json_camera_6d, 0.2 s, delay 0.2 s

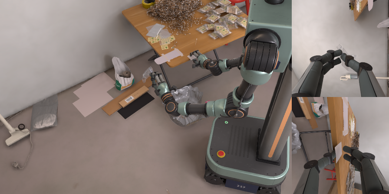R 300 -253 1916, -40 -37 83, -25 -83 -49, 14, tips 0 -16 145, 12 14 147, -12 15 147. L 37 -116 1617, -43 -74 51, -22 64 74, 0, tips 0 9 146, 12 -3 144, -12 -3 144. Camera 1853, -10 -66 -75
{"right": {"position": [0.300, -0.253, 1.916], "rotation": [-0.880, 0.407, -0.245, -0.249, -0.834, -0.493], "gripper": 0.014, "thumb": [0.000, -0.016, 0.145], "index": [0.012, 0.014, 0.147], "middle": [-0.012, 0.015, 0.147]}, "left": {"position": [0.037, -0.116, 1.617], "rotation": [0.877, -0.204, 0.435, -0.218, 0.638, 0.739], "gripper": 0.000, "thumb": [0.000, 0.009, 0.146], "index": [0.012, -0.003, 0.144], "middle": [-0.012, -0.003, 0.144]}}

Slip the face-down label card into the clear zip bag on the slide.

{"right": {"position": [0.300, -0.256, 1.912], "rotation": [-0.880, 0.408, -0.244, -0.250, -0.833, -0.493], "gripper": 0.014, "thumb": [0.000, -0.016, 0.145], "index": [0.012, 0.015, 0.147], "middle": [-0.012, 0.015, 0.147]}, "left": {"position": [0.037, -0.116, 1.618], "rotation": [0.877, -0.204, 0.435, -0.218, 0.637, 0.739], "gripper": 0.000, "thumb": [0.000, 0.007, 0.145], "index": [0.012, -0.002, 0.143], "middle": [-0.012, -0.002, 0.143]}}
